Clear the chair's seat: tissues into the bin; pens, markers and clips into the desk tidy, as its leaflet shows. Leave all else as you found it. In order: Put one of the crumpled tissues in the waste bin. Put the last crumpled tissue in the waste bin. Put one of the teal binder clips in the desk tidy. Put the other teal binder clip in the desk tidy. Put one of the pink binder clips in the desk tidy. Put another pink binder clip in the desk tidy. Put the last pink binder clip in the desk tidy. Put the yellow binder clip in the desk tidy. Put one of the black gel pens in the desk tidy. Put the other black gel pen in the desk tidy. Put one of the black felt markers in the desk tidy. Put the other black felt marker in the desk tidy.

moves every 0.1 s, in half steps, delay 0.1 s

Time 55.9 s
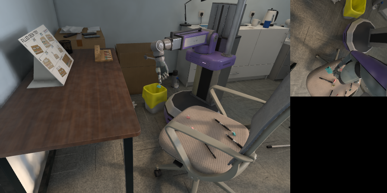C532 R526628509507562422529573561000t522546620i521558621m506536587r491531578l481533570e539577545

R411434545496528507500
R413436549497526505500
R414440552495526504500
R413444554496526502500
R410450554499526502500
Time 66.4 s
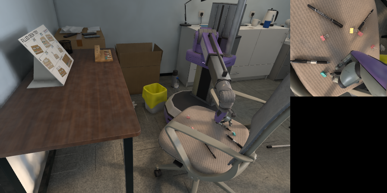C532 R631675452574567508433571521002t521534622i521564623m506536587r491531578l481533570e614614470

R505506503500500500500
hold
hold
R497498501
hold
R497498501
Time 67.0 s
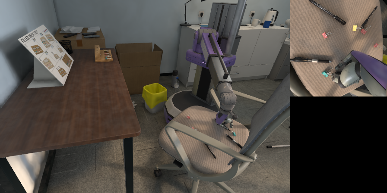C532 R633677452574567508433571521002t521534622i521564623m506536587r491531578l481533570e616616470

R496498500
hold
hold
hold
R510506503498500499500
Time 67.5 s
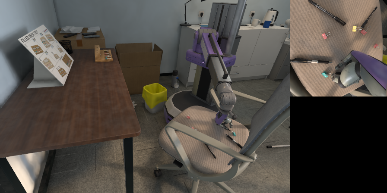C532 R632677452574567508433571521002t521534622i521564623m506536587r491531578l481533570e615617470

R519512504
R521516503
R521516503498502499500
R521516503
R519514504
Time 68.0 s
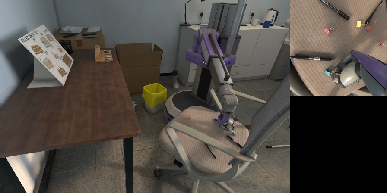C532 R637681452575566507434572521002t521534622i521564623m506536587r491531578l481533570e619620471

R511508502
hold
R499498502
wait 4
R502498501
hold
hold
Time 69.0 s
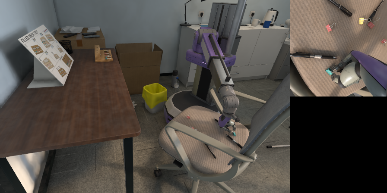C532 R639683453575566507434572521002t521534622i521564623m506536587r491531578l481533570e621622471

hold
Rt501510498i501493499
hold
Rt500509498i500493498
Rt500504499i500496499
Rt500503499i500495498
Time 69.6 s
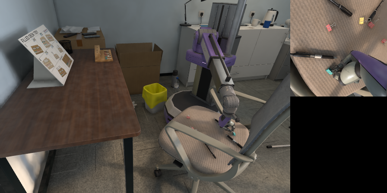C532 R639683453575566507434572521000t521543621i521557622m506536587r491531578l481533570e621622471

Rt500504499i499494498
Rt500506498i499494498
Rt501507497
Rt502508497
Rt502509496
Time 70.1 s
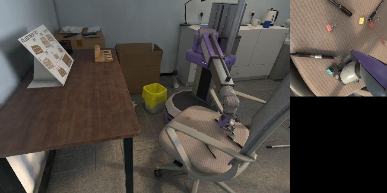C532 R639683453575566507434572521000t521544620i521556621m506536587r491531578l481533570e621622471

hold
hold
R499474502
R496448502
R482430515500506500500
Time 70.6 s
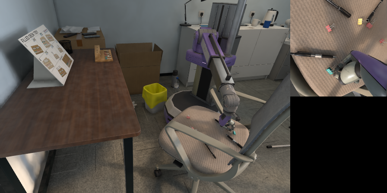C532 R639679453575566507434572521000t522545620i521557621m506536587r491531578l481533570e621620472

R463422532502512501500
R438434554502520501500
R420452574502528501500
R410464582502534501500
R408466578503536502500
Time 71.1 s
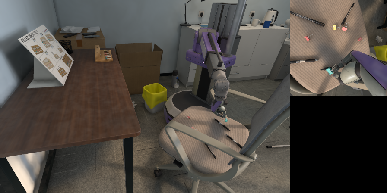C532 R624663465574567493438571533000t522545620i521557621m506536587r491531578l481533570e610605485

R401464563503538502500
R392462546501540503500
R388460525499540502500
R385458511499538502500
R384458504498538503500
